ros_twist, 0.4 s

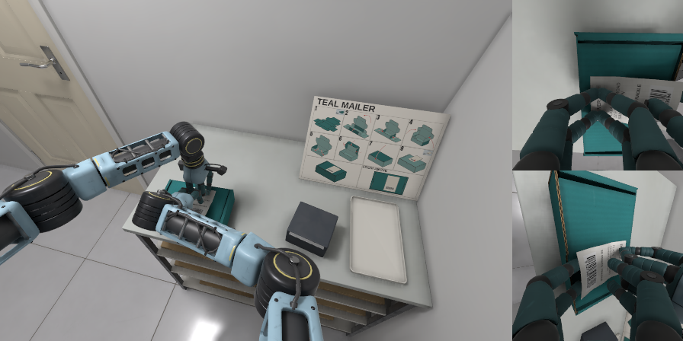R 507 93 899, 55 2 -84, 84 4 55, 32, tips 18 -27 130, 19 21 131, -19 21 131, -19 -27 130. L 586 98 881, 0 0 -100, -100 -5 0, 0, tips 19 6 130, 19 -4 130, -19 -5 130, -19 5 130. Base. Camera 179 -193 1548, 61 17 -78, 25 -97 -1

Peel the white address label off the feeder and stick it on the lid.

right_twist: {linear: {x: -0.026, y: -0.002, z: 0.006}, angular: {x: -0.01, y: 0.03, z: 0.00}}
right_gripper: {position: 0.046}
right_thumb: {thumb_x: 0.002, thumb_y: -0.002, thumb_z: 0.002}
right_index: {index_x: 0.000, index_y: 0.007, index_z: 0.000}
right_middle: {middle_x: 0.000, middle_y: 0.008, middle_z: 0.000}
right_ring: {ring_x: 0.000, ring_y: 0.006, ring_z: 0.002}
left_twist: {linear: {x: 0.000, y: 0.000, z: 0.000}, angular: {x: 0.00, y: 0.00, z: 0.00}}
left_gripper: {position: 0.000}
left_thumb: {thumb_x: 0.000, thumb_y: 0.000, thumb_z: 0.000}
left_index: {index_x: 0.000, index_y: 0.000, index_z: 0.000}
left_middle: {middle_x: 0.000, middle_y: 0.000, middle_z: 0.000}
left_ring: {ring_x: 0.000, ring_y: 0.000, ring_z: 0.000}
cmd_vel: {linear: {x: 0.000, y: 0.000}, angular: {z: 0.000}}
